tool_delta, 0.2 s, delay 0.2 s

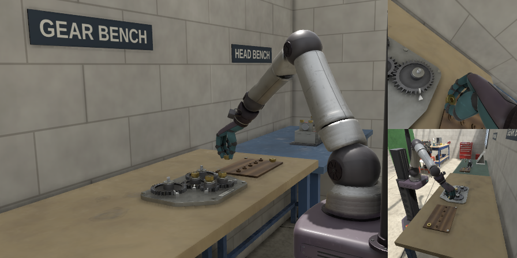R 114 308 1434, 0 100 0, -76 0 65, 20, tips 16 29 124, 21 63 125, 4 63 126, -12 57 121, -27 59 109. Base. Camera 1241, 0 14 99, 100 3 0

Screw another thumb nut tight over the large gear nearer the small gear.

R599525488499500456485t500514496i500493498m501493497r500501500l500500500 B500500500
